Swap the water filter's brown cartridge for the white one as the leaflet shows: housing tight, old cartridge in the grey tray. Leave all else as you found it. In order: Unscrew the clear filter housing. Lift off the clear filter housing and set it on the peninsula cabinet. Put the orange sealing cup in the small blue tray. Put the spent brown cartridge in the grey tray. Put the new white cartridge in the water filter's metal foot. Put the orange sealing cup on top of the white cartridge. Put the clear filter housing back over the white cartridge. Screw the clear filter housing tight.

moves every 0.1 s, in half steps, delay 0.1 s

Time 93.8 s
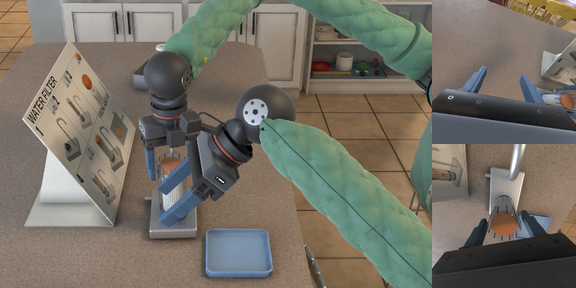C532 R481664487500600500591500541072e543587598 L483638426430571491487500599073e613650362

R501498504500386500500
R501498504500386500500
R501498503500384500500
R504496501500386500500e477546492
R504496501499384502500
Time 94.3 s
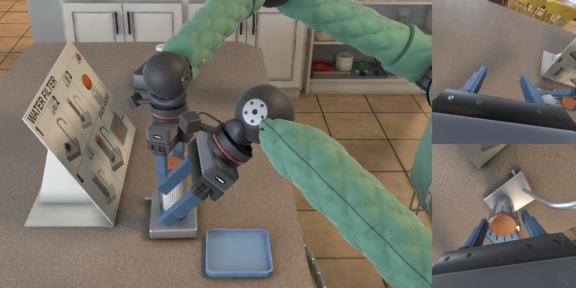C532 R480664488500600500521500598072e537597602 L483638426430571491487500599073e613650362

R504496501499384502500
R503498503500386500500
R501498503500386500500
R501496503500388500500e483542488
R501496503500384500500
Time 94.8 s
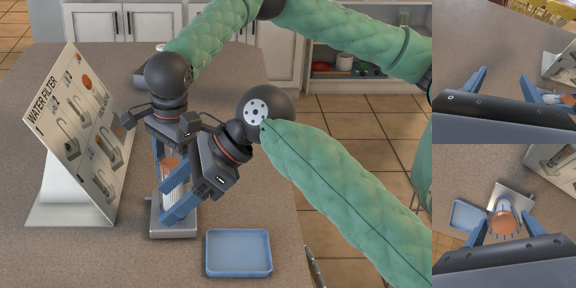C532 R481664488500600500426500567072e533606604 L483638426430571491487500599073e613650362

R503496503500384500500
R503498503500386500500e486540485
R503496503500388500500
R504496501500384500500
R502498501500384500500
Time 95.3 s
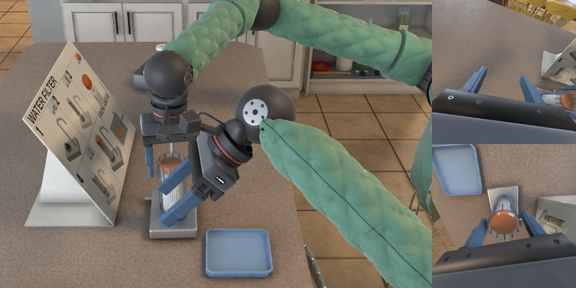C532 R481664488500600500405500470072e530613605 L483638426430571491487500599073e613650362

R502496501500386500500e491532482
R501498503500384500500
R503496503500386500500
R503496503500386500500
R501496503500390500500e493526483
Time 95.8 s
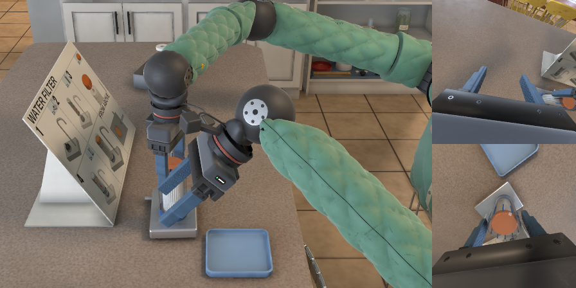C532 R481664488500600500479500402072e528620606 L483638426430571491487500599073e613650362

R501498503500414500500
R504496501500446500460
R504500501500474500460
R501500503500492500460
R501500503500500500460
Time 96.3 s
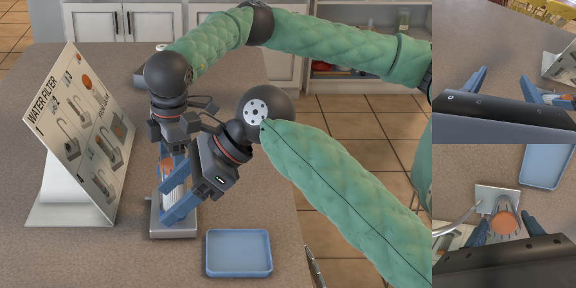C532 R481664487500600500543500410062e527623605 L483638426430571491487500599073e614650362

R501500503500502500490
R501500503500500500490
R501500503500500500490
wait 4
R501500503500548500500
R501500503500594500500
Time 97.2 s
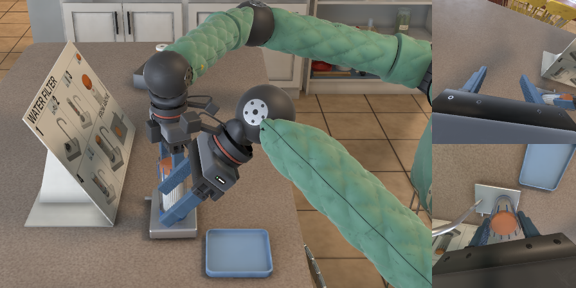C532 R481664487500600500541500409058e527623605 L483638426430571491487500599073e613650362

R501500503500614500500
R501500503500614500500e505486485
R501500503500616500500
R501502503500616500500
R501502504500620500500
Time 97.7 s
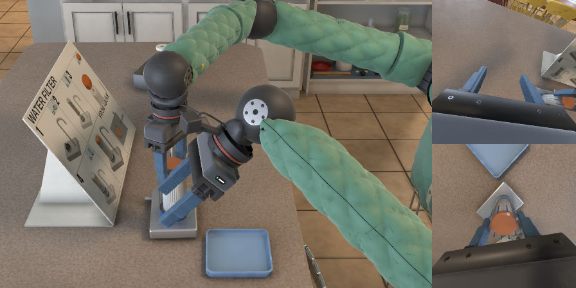C532 R481664487500600500444500417058e528618605 L483638426430571491487500599073e613650362

R501502503500616500500
R501502503500616500500e506482481
R503502503500614500500
R503502503500618500500
R503502505500616500500
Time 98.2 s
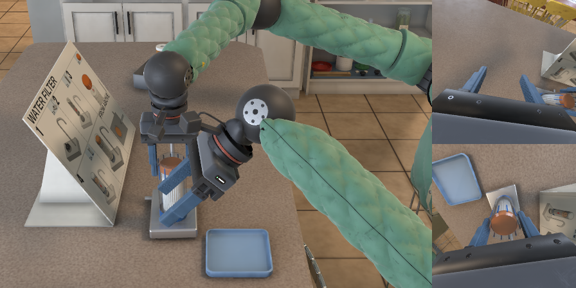C532 R481664487500600500400500508058e530611605 L483638426430571491487500599073e613650362

R503502503500616500500e510480478
R503502503501616498500
R503502503501616498500
R503502503501616498500
R503502503501616498500
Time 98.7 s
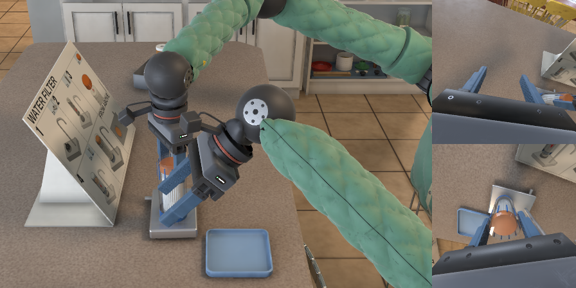C532 R481664487500600500457500590058e534604604 L483638426430571491487500599073e613650362

R503502503501616498500e511478472
R503502503500616500500
R503502503500616500500
R503502503500614500500
R503502503500612500500e515476467
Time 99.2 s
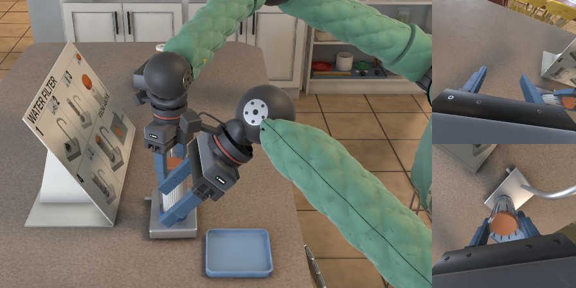C532 R481664487500600500555500583058e538595601 L483638426430571491487500599073e613650362

R503500503500588500500
R503500503500554500514
R503500503500528500500
hold
hold
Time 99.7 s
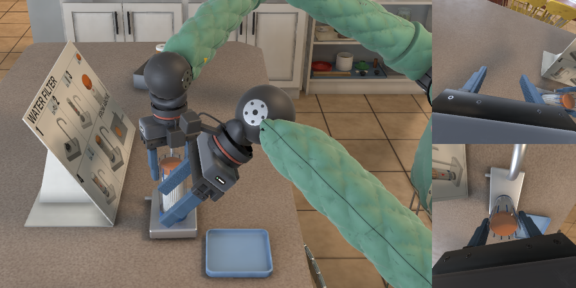C532 R481665487500600500591500541072e542588598 L483638426430571491487500599073e613650362

hold
R503496503
hold
hold
hold
R501498503500454500500
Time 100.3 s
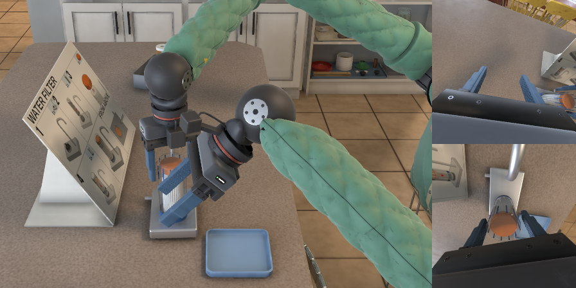C532 R481665488500600500591500540072e542588598 L483638426430571491487500599073e613650362

R501496503500408500500
R501496503500388500500
R501496503500386500500
R503496503499386502500e477548494
R504498501499386502500
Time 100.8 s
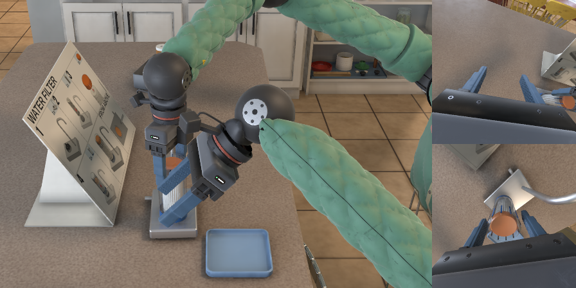C532 R480665488500600500531500595072e537596602 L483638426430571491487500599073e613650362

R504496501500384500500
R501498503500386500500
R501496504500384500500e482544492
R501496503500386500500
R504496501500384500500
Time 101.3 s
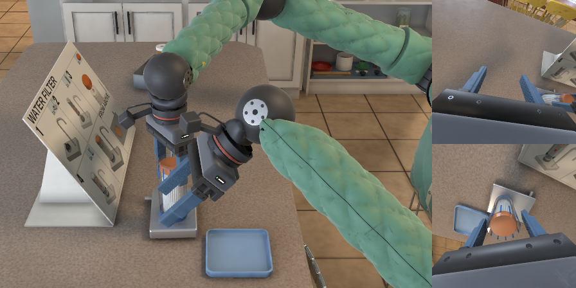C532 R480664488500600500433500575072e533605604 L483638426430571491487500599073e613650362

R503498503500384500500
R503496503500386500500e487538489
R504498501500386500500
R502496501500384500500
R502498501498384499500
